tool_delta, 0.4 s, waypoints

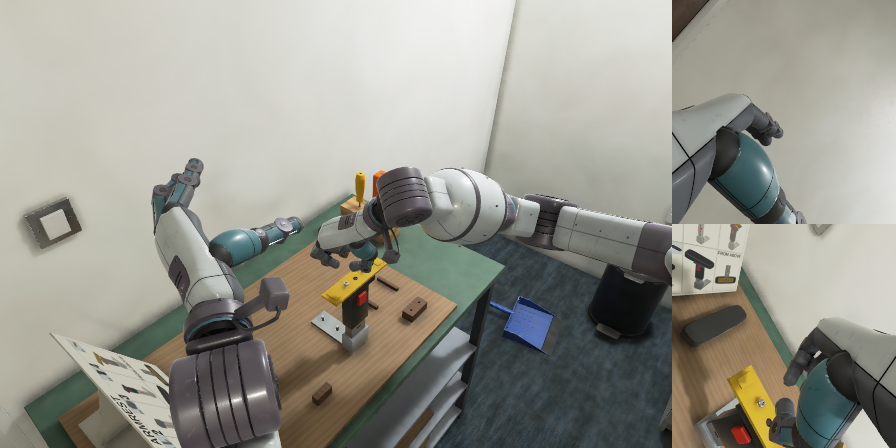R 2 675 739, 7 96 25, -96 0 29, 8, tips 24 38 133, 26 78 135, 9 54 92. L -127 332 488, 32 11 94, 87 35 -34, 119, tips 21 13 152, 30 -130 154, 6 -130 154. Camera 968, -2 61 80, 100 3 0

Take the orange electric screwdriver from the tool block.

R499500499500500500501t500498503i499504504m499501503 L500500500
